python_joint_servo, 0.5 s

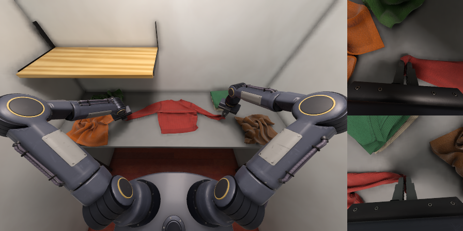R joints 30 37 28 88 -46 59 49, 523 -335 861, 7 -5 -100, -55 -84 0, 5. L joints 33 37 29 105 -84 42 83, 531 340 829, 37 23 -90, 54 -84 1, 5. Torso joints 461. Base. Head 0 52. Camera 48 0 1468, 61 0 -79, 0 -100 0
right.servo_j([0.525, 0.650, 0.481, 1.537, -0.801, 1.028, 0.853])
right.gripper.move(0.005)
left.servo_j([0.570, 0.644, 0.504, 1.831, -1.470, 0.732, 1.457])
left.gripper.move(0.005)
torso.move(0.461)
base.move(0.000, 0.000, 0.000)
head.move(0.000, 0.908)

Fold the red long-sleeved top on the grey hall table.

right.servo_j([0.535, 0.615, 0.581, 1.574, -0.803, 1.085, 0.638])
right.gripper.move(0.000)
left.servo_j([0.574, 0.646, 0.509, 1.831, -1.474, 0.734, 1.458])
left.gripper.move(0.007)
head.move(0.002, 0.906)
